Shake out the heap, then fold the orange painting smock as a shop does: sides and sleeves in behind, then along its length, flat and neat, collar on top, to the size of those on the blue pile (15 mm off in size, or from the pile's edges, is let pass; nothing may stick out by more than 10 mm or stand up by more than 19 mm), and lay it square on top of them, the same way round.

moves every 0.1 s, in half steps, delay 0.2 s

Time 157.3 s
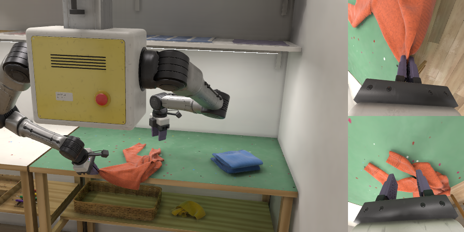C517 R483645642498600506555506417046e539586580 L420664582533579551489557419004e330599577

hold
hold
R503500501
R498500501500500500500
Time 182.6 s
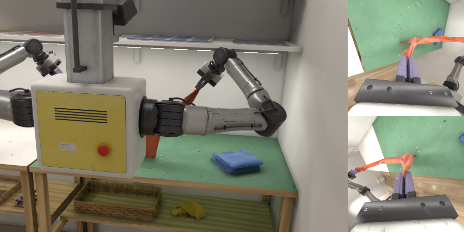C517 R527578620447577536577561484003e584588544 L373578641561577520578446469004e301575571

hold
hold
hold
hold
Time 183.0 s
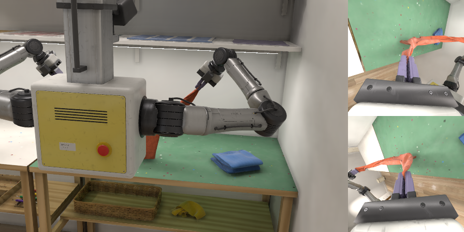C517 R526578620447577536577561484003e584588544 L373578641561577520578446469004e301575571

hold
hold
hold
hold
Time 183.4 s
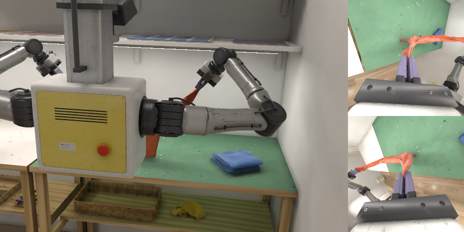C517 R526578620447577536577561484003e584588544 L373578641561577520578446469004e301575571

hold
hold
hold
hold
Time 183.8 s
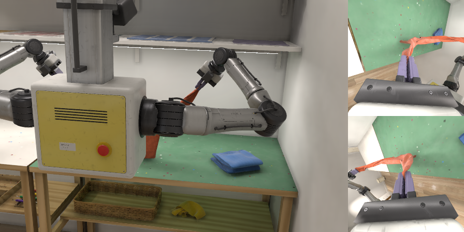C517 R526578620447577536577561484003e584588544 L373578641561577520578446469004e301575571

hold
hold
hold
hold
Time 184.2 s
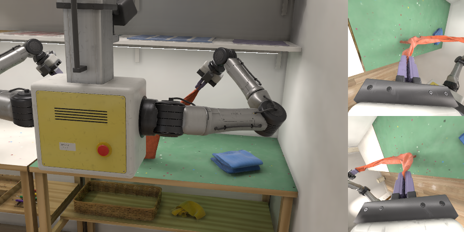C517 R526578620447577536577561484003e584588544 L373578641561577520578446469004e301575571

hold
hold
hold
hold
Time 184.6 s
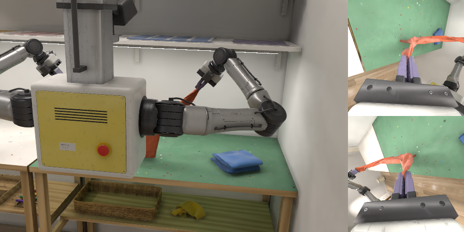C517 R526578620447577536577561484003e584588544 L373578641561577520578446469004e301575571

hold
hold
hold
hold
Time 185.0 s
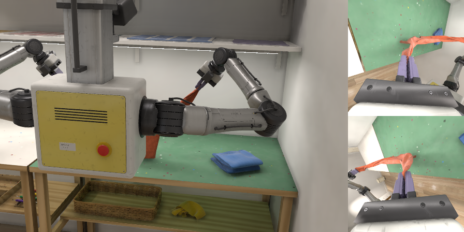C517 R526578620447577536577561484003e584588544 L373578641561577520578446469004e301575571

hold
hold
hold
hold
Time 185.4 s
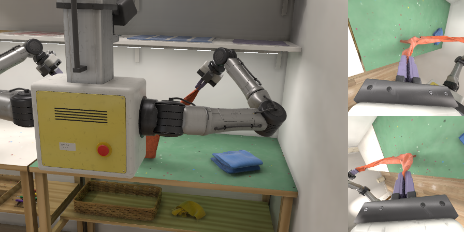C517 R526578620447577536577561484003e584588544 L373578641561577520578446469004e301575571

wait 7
R501502502514478489500e502496496 L499500503
R502502503530456480500 L498500504
R503502505537448475500 L497502507
R502506508537448475500 L495504508
R503506510537446475500 L495506510
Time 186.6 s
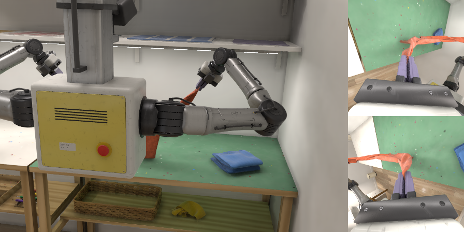C517 R527578620447577536584552514003e584588544 L373578642561577520578446469004e301575572

R505506511537446475500 L493508511
R506508513537446475500 L492508514
R506510513538446474500 L489510516
R506510513538448474500 L489510516
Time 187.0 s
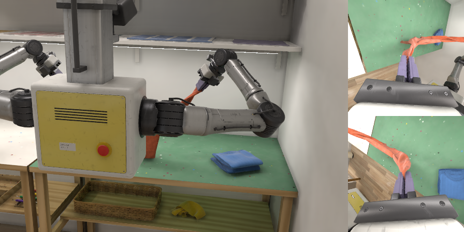C517 R528580622447577535579531552003e584589546 L372580644561577520578446469004e301576572

R507510515537448475500 L489510516
R508510516537446475500 L488510519
R508510516537446475500 L489512521
R508512516537448475500 L489512521
